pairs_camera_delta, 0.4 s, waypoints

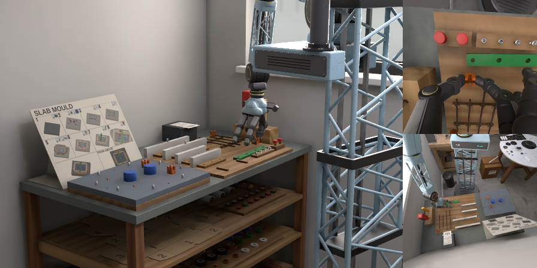R 231 16 2691, 0 97 23, -61 18 -77, 14, tips 0 -20 175, 30 115 165, 0 18 177, -30 114 166. Base. Camera 1543, -1 -97 -23

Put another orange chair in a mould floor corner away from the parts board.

position x=+0 y=-20 z=-5 rotation rx=-0.1 ry=+0.0 rz=+0.0 grip=-14 thumb thumb_x=+0 thumb_y=+17 thumb_z=-7 index index_x=+0 index_y=-13 index_z=+8 middle middle_x=+0 middle_y=-27 middle_z=-13 ring ring_x=+0 ring_y=-4 ring_z=+3 | base forward=+0 left=+0 turn_left=+0.0
